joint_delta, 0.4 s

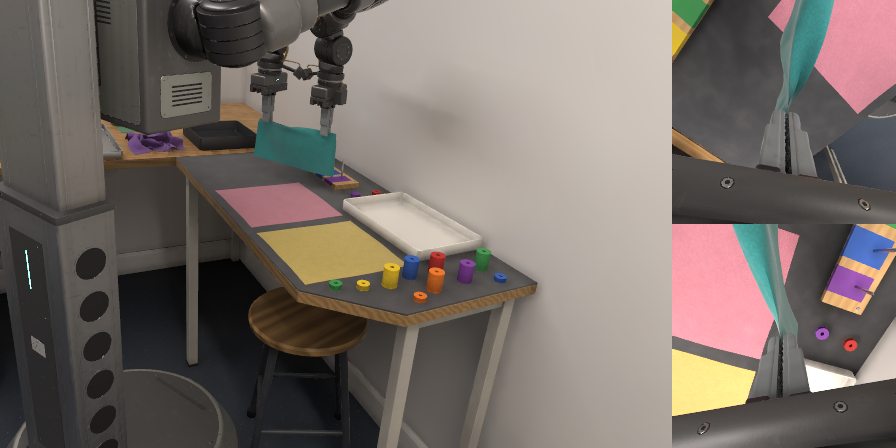R joints 108 10 -123 87 -61 19 70, 571 -122 181, 0 0 -100, 99 11 0, 2. L joints 103 4 -114 85 -68 15 86, 551 60 181, 0 0 -100, -99 -10 0, 2. Torso joints 736. Base. Camera -662 -959 563, 78 49 -40, 56 -82 10

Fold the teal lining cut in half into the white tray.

R501502501504500499501498 L501499501500499500501498 B500500370
